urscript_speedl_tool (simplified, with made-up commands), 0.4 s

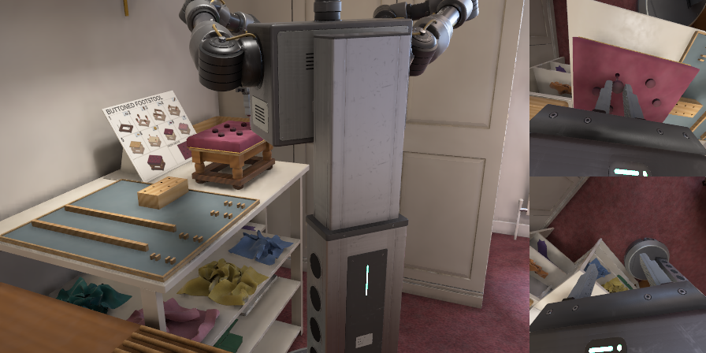R 400 322 1677, 0 100 0, 65 0 -76, 75. L -63 336 1671, 1 100 -1, -45 -1 -89, 20. Base. Camera 575, -1 33 94, 100 3 0

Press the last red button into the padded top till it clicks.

right: speedl(in_tool([0.000, 0.000, 0.000, 0.00, 0.00, 0.00]), a=5)
right: rq_move(81)
left: speedl(in_tool([-0.001, -0.002, 0.076, 0.00, 0.00, 0.01]), a=5)
left: rq_move(228)
set_base([0.000, 0.000, 0.000])
